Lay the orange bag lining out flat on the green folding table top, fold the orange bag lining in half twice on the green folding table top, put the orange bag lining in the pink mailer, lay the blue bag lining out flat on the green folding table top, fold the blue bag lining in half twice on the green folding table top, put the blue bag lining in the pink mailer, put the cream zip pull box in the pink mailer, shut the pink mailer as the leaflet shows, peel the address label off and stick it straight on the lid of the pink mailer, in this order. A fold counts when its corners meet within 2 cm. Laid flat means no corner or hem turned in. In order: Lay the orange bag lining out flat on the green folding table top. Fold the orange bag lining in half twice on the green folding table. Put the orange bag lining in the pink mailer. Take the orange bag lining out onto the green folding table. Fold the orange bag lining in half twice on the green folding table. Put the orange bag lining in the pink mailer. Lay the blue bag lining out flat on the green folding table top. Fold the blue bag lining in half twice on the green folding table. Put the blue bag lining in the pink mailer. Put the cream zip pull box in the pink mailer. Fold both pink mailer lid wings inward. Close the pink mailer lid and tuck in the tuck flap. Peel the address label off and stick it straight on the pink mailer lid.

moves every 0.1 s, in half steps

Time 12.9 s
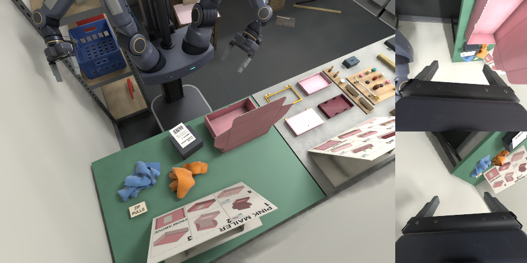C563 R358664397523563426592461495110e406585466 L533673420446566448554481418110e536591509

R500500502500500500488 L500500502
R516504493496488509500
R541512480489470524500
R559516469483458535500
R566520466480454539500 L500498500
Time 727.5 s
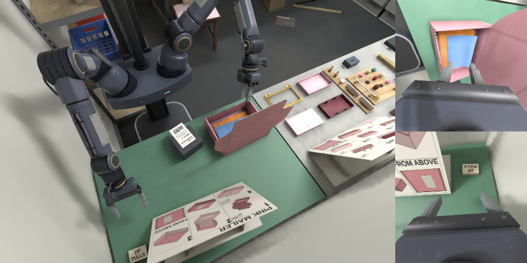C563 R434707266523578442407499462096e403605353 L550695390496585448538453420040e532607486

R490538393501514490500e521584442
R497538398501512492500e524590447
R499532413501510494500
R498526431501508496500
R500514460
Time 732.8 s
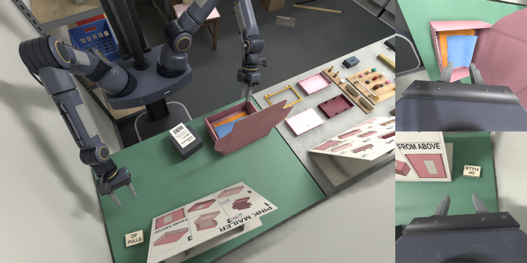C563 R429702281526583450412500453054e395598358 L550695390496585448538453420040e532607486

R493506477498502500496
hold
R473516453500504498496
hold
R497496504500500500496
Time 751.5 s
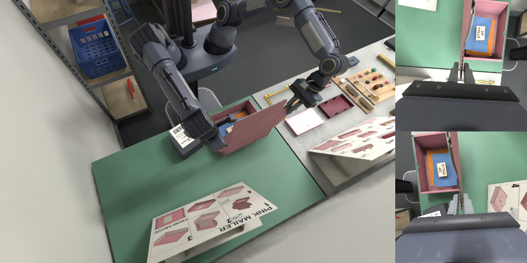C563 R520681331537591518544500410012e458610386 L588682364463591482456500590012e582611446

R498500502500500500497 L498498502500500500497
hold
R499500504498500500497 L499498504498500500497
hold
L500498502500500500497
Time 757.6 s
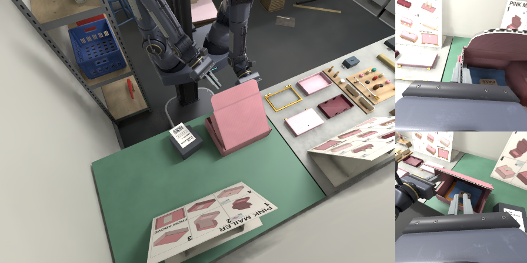C563 R521675393567558454448493415009e444578439 L567698388542534416410499455002e534601437

R543446537510448524497
R532454525508456524500
R531460519506458523497
R534456514506454525500
R539452512505448529500
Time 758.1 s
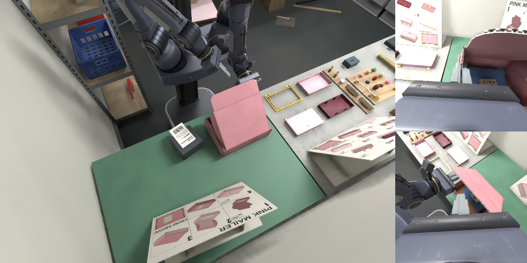C563 R530663398565575486489491401000e430580435 L567698388542534416410499455002e534601438

R540458502505444531500e557498471
R537470486505444535500
R528490464502446537500
R516512448500452536500
R503532444499464530500
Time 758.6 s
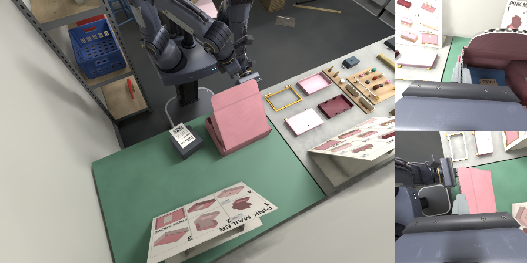C563 R537660390538591513537498407000e450581424 L567698388542534416410499455002e534600438

R493540452499476520500
R491528470498488510500
R495510491
hold
hold
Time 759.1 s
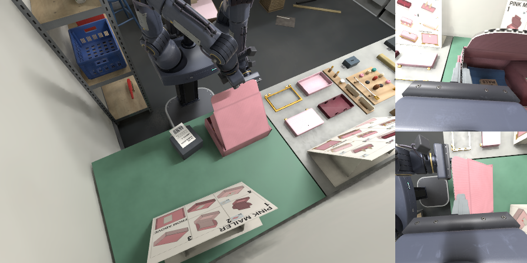C563 R536665384531594515544500410000e457584418 L567698388542534416410499455002e534600438

hold
R500502502
R500522502
R499544504
R494554513494500499500
R488554522488500496500
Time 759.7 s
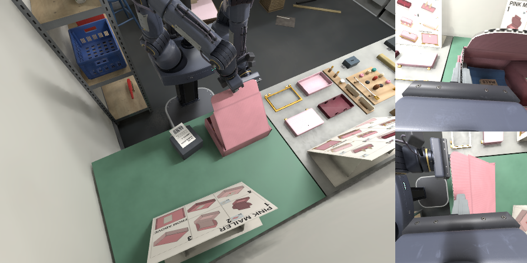C563 R536673385531594514544499410000e458585417 L567698388542534416410499455002e534600438

R488554524483500491500
R491552519483500491500
R500522498
R509492479502500502500
R518480462509500506500
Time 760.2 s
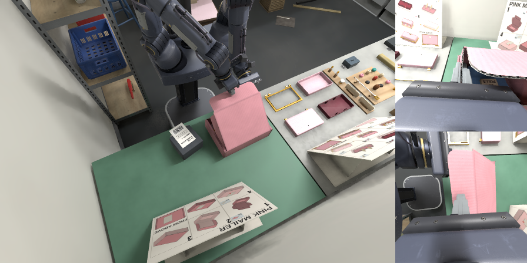C563 R535679386536593505544488411000e456584418 L567699388543533416411500455002e534602436

R521484457511500506500
R521506459511500506500
R518524462508500503500
R518532466506500503500
R515530470506500503500e539528472
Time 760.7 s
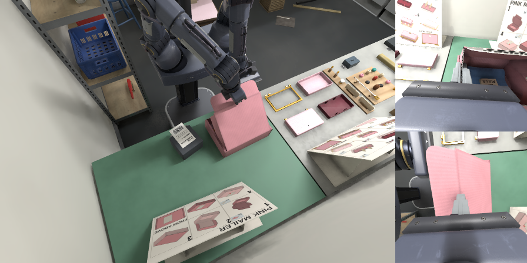C563 R540681376532594513544498410000e465591409 L567699388542534416411500455002e534601438

R509522481
hold
hold
hold
L498498502498500502518
hold
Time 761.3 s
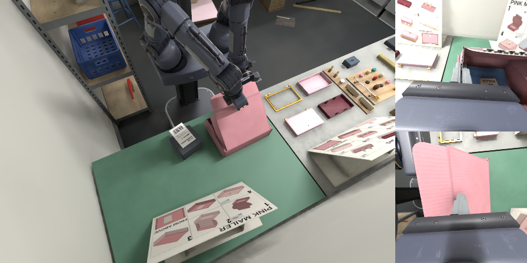C563 R541684373531594515544500410000e468593407 L567699388542534416411499455002e534601438

hold
hold
L500498502500500500500
hold
L499496506
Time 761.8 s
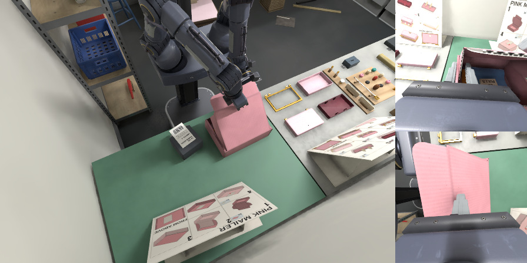C563 R541684373531594515544500410000e468593407 L567698388542534416411499455020e534600438

L488490526
L476480549
L473468571503502505500
L482460576509502509496
L510462554515504519500e552420618
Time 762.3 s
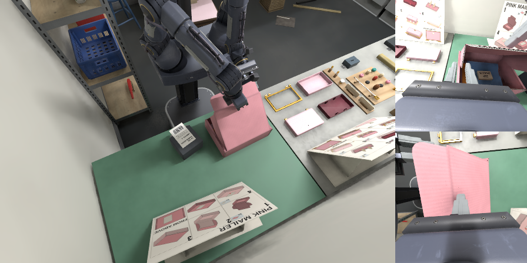C563 R541684373531594515544500410000e468593407 L562692402539540417410497456020e534592448

L537468522522506528500e588424646
L555472501525506532496e604442658
L556472481527508537500
L550474465528508539497
L543476460527506537500
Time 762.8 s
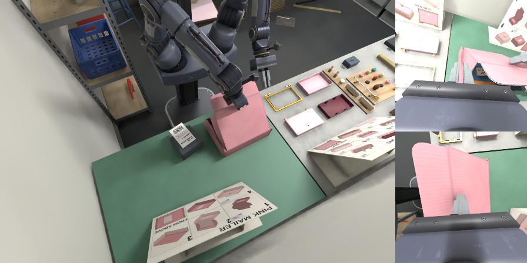C563 R541684373531594515544500410000e468593407 L575684398518566427411478459009e557580482

L531484460522504530497
L520490461518504525500
L512490461517504523497
L510490449516504525500
L502494425517506531500e552538443
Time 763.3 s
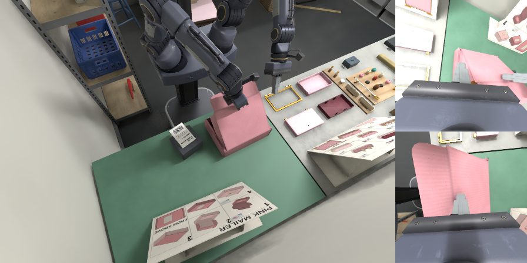C563 R541684373531594515544500410000e468593407 L580682386498579439417465457000e573586484

L493500402521510534500e548548413
L483508394519512531500
L478518395518512525500
L471526400517512519500
L465536403516514513500
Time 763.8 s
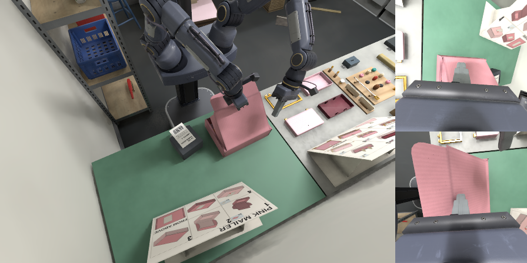C563 R541684373531594515544500410000e468593407 L576686359473585455422453458000e582601458

L461548413513512506500
L456560420512512502500
L452570436508510501500
L451570454504506501500
L452562470
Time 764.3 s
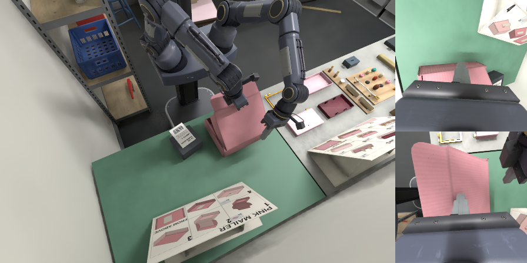C563 R541684373531594515544500410000e468593408 L564703341467588465420455461000e578620435

L462542482
L481520493
hold
hold
L500498502
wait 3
L498496502
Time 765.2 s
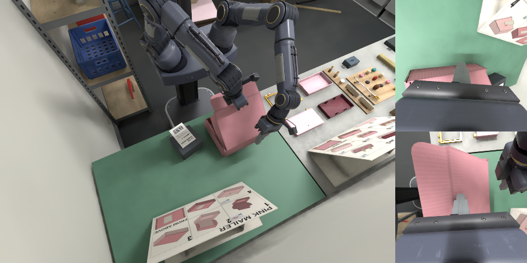C563 R541684373531594515544500410000e468593408 L561708340467588465420454461000e575623432

hold
hold
hold
R494518515
R488536526500498500500
R482552534
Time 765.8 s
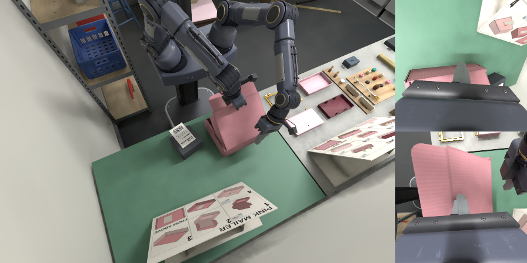C563 R540688376531594515544500410000e468593407 L561707340467588465420454461000e575623432

R482558534
R483560532
R483562530
R486560526
R491550519
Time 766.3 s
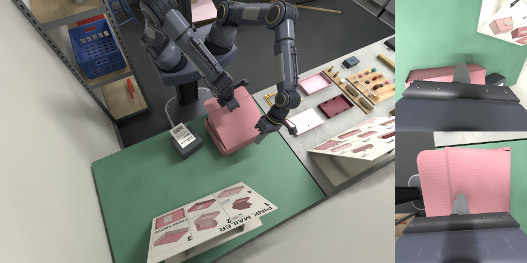C563 R536703383531594515545500411000e469595405 L561707340467588465420454461000e575623432

R497510506
R503468492
R509442483
R511436480
R512432476
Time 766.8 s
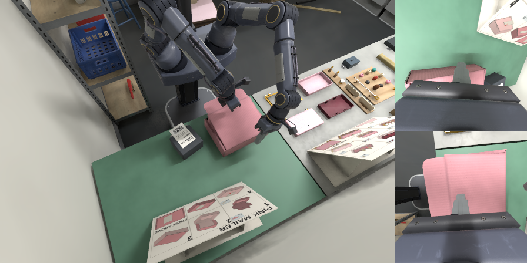C563 R538697381531594515545500411000e467593406 L561707340467588465420454461000e575623432

R509428483502500500500
R491434519508500503500
R472448560513500506500e476472535
R462456587515500508500 L499498504
R459460591515500508500
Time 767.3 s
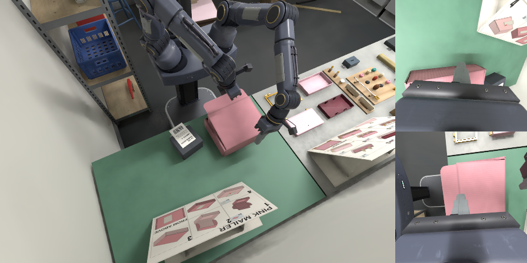C563 R534682389527594522545508411000e461587414 L561707340467588465420454461000e575623432

R465468577515500508500
R472474562513500506500
R484484536
hold
hold
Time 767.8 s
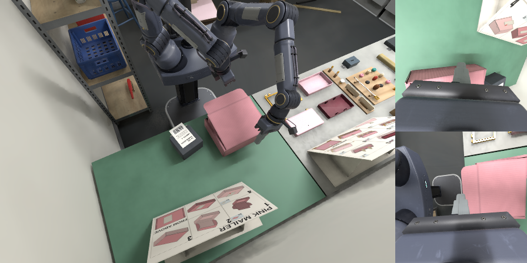C563 R528676401524593529544517412000e455584419 L561707340467588465420454461000e575623432

hold
R494524513498500500500 L498506502
R488552526494500497500 L496516501
R482576538491500494500 L493526503
R480586539489500494500 L493530503500498500500
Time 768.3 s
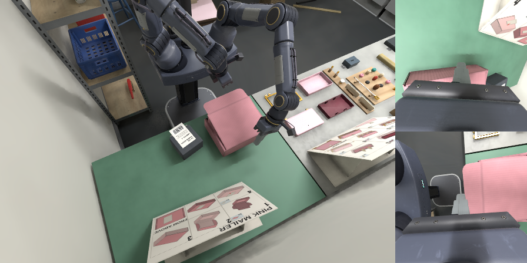C563 R527686405525593526544513411000e456584418 L560711340467588465420454461000e575624431

R480584535489500494500 L491530503
R485576528489500494500 L493528503
R492568515490500496500 L493528503
R497564506490500496500 L493528505
R500554500492500497500 L493524507
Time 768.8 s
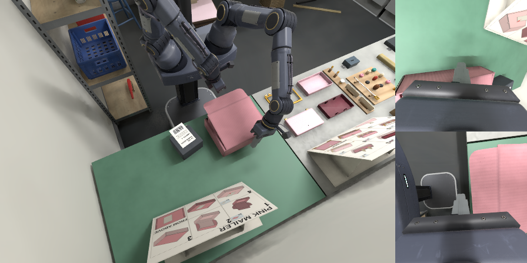C563 R524706411529594518545503411000e462588413 L558719340468588465420454460000e575628429

R500540498494500497500 L490520513
R503522492496500497500 L489514518
R504506490 L488506522
R503498492 L493500517
hold
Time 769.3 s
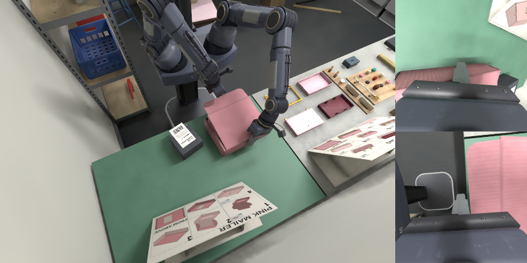C563 R525712409531594516545500411000e466590410 L556722344468588464420454460000e576627430

hold
hold
hold
R502500498
R503500494
R503500492
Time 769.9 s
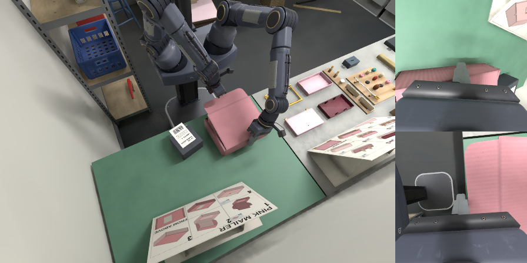C563 R525712408531594515545500411000e466591410 L556722344468588465420454460000e576627430

R503498492
R503498492
R503498492
R504498490
R506498489
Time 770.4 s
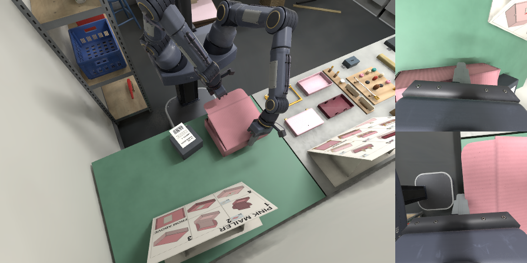C563 R526712406530594516545501411000e466591409 L556722344468588464420455460000e576627430

R506498489
R508498489
R506498489
hold
hold
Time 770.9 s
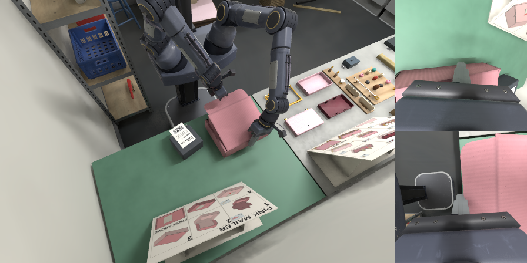C563 R527712405530594516545501411000e466592408 L557722343468588464420455461000e576627430

hold
R505498493
R508498489
R509498483
R509498481
R509498481
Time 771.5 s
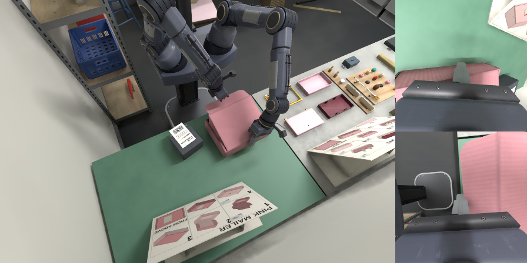C563 R527712403530594517546501411000e467592407 L557722343468588464420454461000e576627430

R511498482e510504502
R511498482e510504500
R509498483
R506498485
R506498491
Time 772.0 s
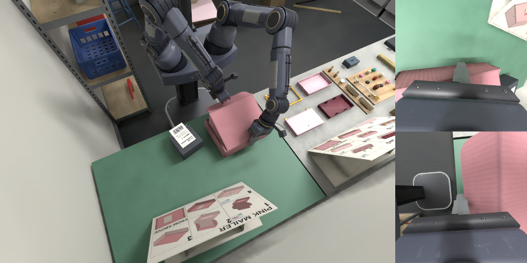C563 R529712400530594516545501411000e468593407 L557722343468588464420455461000e576627430

L493500507
hold
hold
R503498494
R506500485496500497500
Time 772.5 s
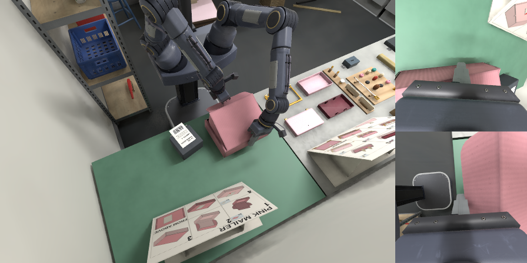C563 R529712400530594516545501411000e468593407 L557722343468588464420455461000e576627430

R513500472495500495500
R518500464491500494500
R518498460487500492500
R521498459482500489500
R523498455478500488500
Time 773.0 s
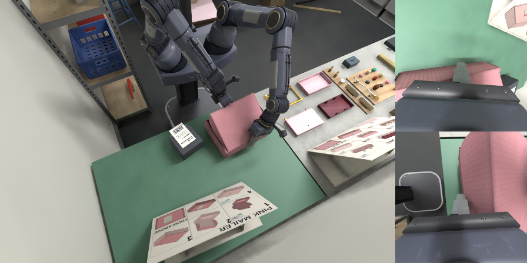C563 R533712391535593504545487412000e469594407 L557722343468588464420455461000e576627430

R528498454474500486500
R528498454474498484500
R528498454472498483500
R524500461476498484500
R509500493491496492500
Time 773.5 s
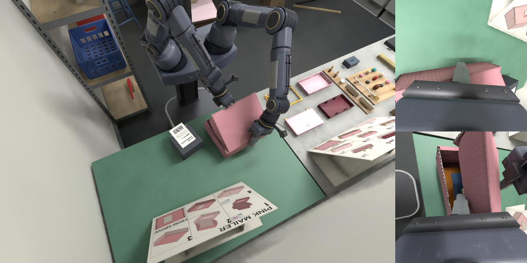C563 R537710382547586479540458418000e472592410 L558722343468588464420455461000e576627430

R489498531510496502500
R474494559519496507500
R464488571521498507500
R462480573519498507500
R463468567515498506500
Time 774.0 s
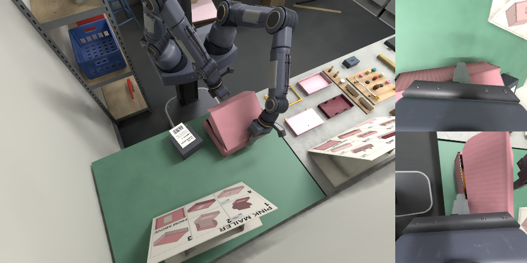C563 R530707397542590492543472414000e467588414 L556722344468588465420455460000e576627430

R474442547510500504500
R488416524506500503500
R496406512
R502414502500500500540
R511440483498500500540e480492523
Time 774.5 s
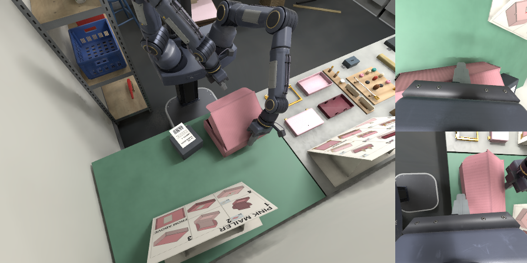C563 R528687401541591495544475413000e452580427 L556722344468588465420454460000e576627430

R521464467498500500540e506500503
R532482454498500500540e525506484
R535488449498500498540e528510476
R532490452496500497540
R527492458496500497531
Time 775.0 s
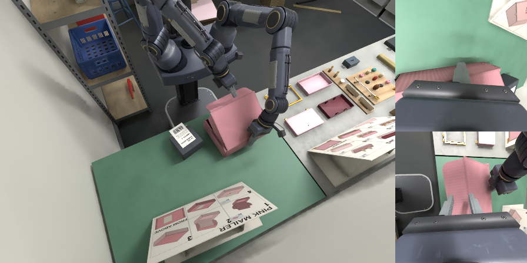C563 R536683389542591493543473414044e457582425 L556722344468588465420454460000e576627430

R518494475
R506496491
hold
R498498502
R500504502500498500500
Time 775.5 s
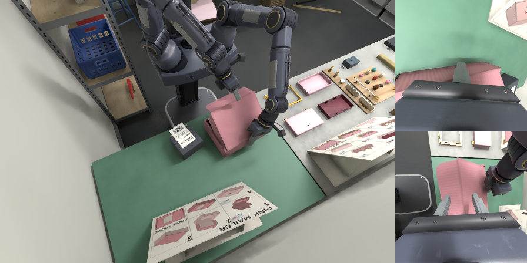C563 R537682386542590492543472414053e458582423 L556722344468588465420454460000e576627430

R499524504500494500500
R501542506498492500500
R499550508496494497500
R499546506492496497500
R499542504489498494500
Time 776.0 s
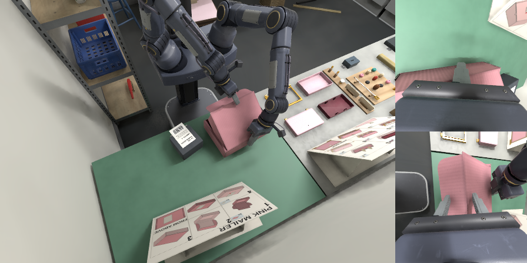C563 R537693387544589491547469418053e462585419 L556722344468588465420454460000e576627430

R500538498487500492500
R503534492485500492500
R506534489483500491500
R506532487483500491500
R506534489485500492500
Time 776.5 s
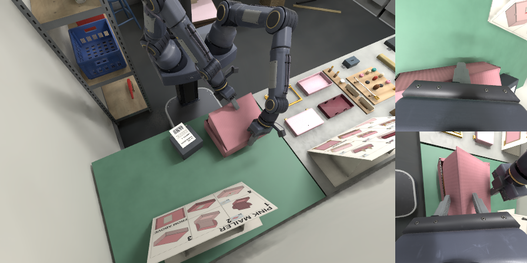C563 R539702385551584480544455423053e467588415 L556722344468588464420454460000e576627430

R503532494487500492500
R500528500489500494500
R498518502492500497500
hold
hold
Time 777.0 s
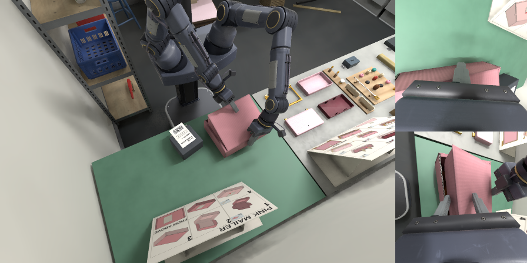C563 R539707385554581475543449425054e471591412 L556722344468588465420454460000e576627430

hold
R495508507506500503500
R492518515515500508500
R489524518524500514500
R491522517528500517500
R491522517530500517500
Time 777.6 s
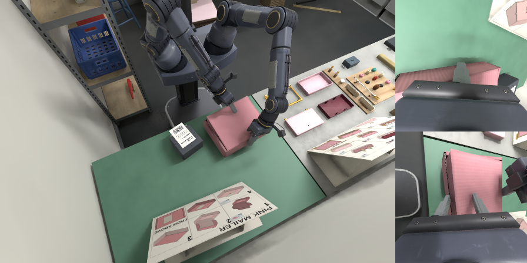C563 R537711387547587487546463419053e471593408 L556722344468588465420455460000e576627430

R492522515530500517500
R494524511526500514500
R494524509520500511500
R497516508513500508500
R497506504
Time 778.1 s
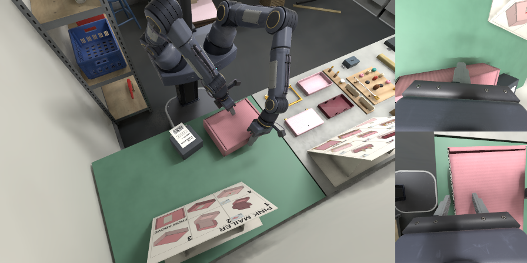C563 R536716389537593505549485414054e472598402 L556722344468588465420454460000e576627430

hold
hold
R497490506e503494509 L500472498
R494476509e495484517 L503440494
R494458511e484476526 L503410492
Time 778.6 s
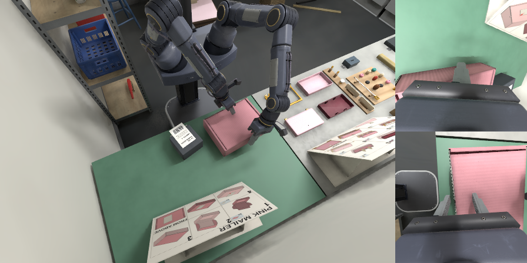C563 R536714390536593506549486414053e471596404 L556717343468588465420454460000e575624431

R492450511e477472529 L503402492
R494454509 L503410492
R496462510 L505426493
R497478506 L503458496
L500484500
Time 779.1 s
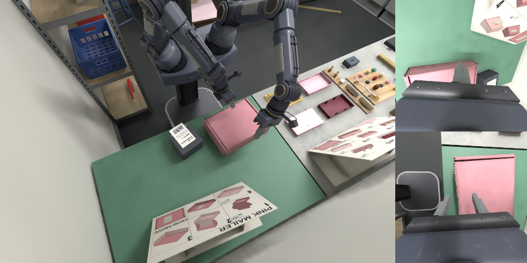C563 R534704392536593505549486414053e466590410 L558697341468588464420455460000e573616435

hold
hold
hold
hold
B496501502
B484504509
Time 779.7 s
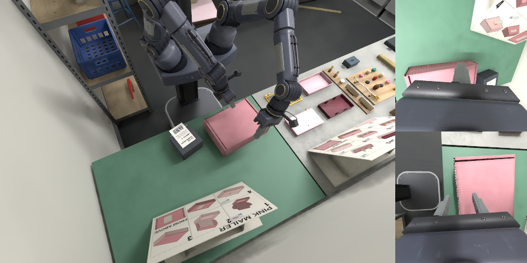C563 R535705393536593506550486414053e466590411 L558697342468588465420455460000e573616436

B468508517
B458510523
B457510523
B467508518
B482504510
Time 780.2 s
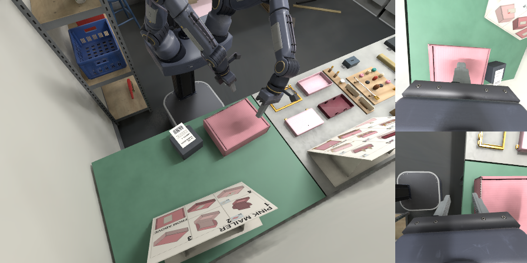C563 R537704417536593508555486418053e467590428 L563696368470588462423454455000e572616460

hold
hold
hold
hold
R472498487489502495496 L497490497499510496540
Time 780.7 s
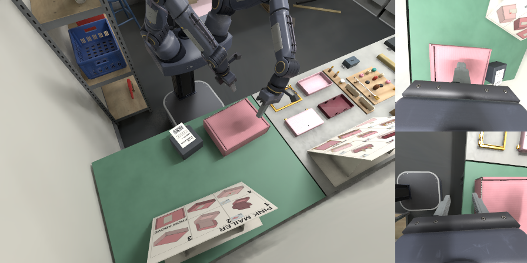C563 R536704416536593508556486418053e467591429 L564697367470588462423455455000e572616462

R445500464477504492500 L497486487500522492500
R418500447470506489500 L496482481496532489500
R412500446466504488500 L498480483495534488500
R407500443464506487500 L499482487493536488500
R405500442462506487496 L500482492490538489500
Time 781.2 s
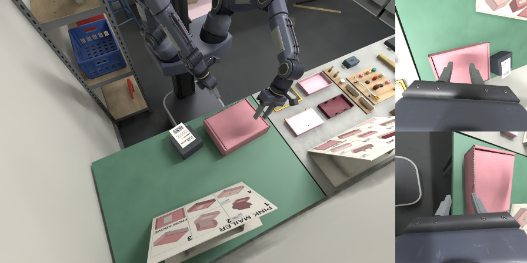C563 R515705402545587480549457424045e454586431 L563693363469589468410462481040e570621458

R405500442464506487500 L499486498488538491500
R405498442464506487496 L498488501486536490500
R405496442462506487500 L494490507482536490500
R407496443462506487496 L491490510478536489500
R408496445462506487500 L488492516472534489500
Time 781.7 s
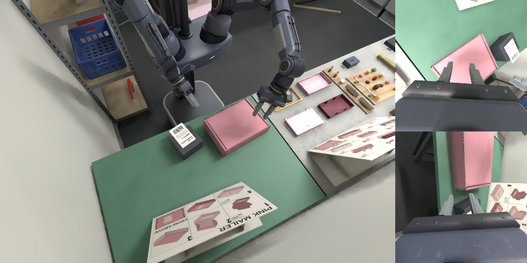C563 R491704386553570452538429441037e439589426 L562690363466587464406471517040e573620460

R406496445462506487495e453534458 L483494521468534488500
R404494444462506487500e452540453 L479494528464534485500
R406494445464506487500e453544454 L474494531461532484500
R417494451468506488500 L471494534461528484500
R431496461472506489500 L472496532464522485500
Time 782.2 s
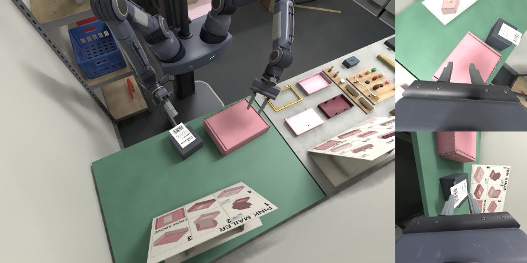C563 R468704372557545431527411464032e427598415 L556689370465577446413495549040e581613472

R460496480 L481496520480512491500
L492498508492504498500
R498498500498500500500
hold
hold
